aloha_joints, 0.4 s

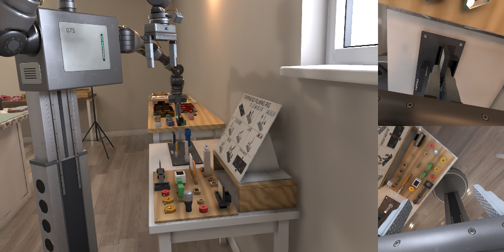R joints 143 -11 -131 99 -30 44 -156, 456 28 508, 0 0 -100, 0 -100 0, 110. L joints 87 118 -129 66 -51 17 -7, -32 803 192, 0 0 -100, 77 64 0, 6. Torso joints 900. Base. Camera 1091 -810 512, -53 82 -20, 84 54 -4
[1.512, 2.060, -2.251, 1.157, -0.889, 0.295, -0.117, 0.05, 2.492, -0.184, -2.282, 1.729, -0.528, 0.766, -2.715, 1.00, 0.900, 0.000, 0.000, 0.000]

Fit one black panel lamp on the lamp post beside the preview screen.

[1.543, 2.053, -2.294, 1.143, -0.872, 0.296, -0.116, 0.00, 2.492, -0.184, -2.282, 1.730, -0.528, 0.766, -2.715, 1.00, 0.900, 0.000, 0.000, 0.000]
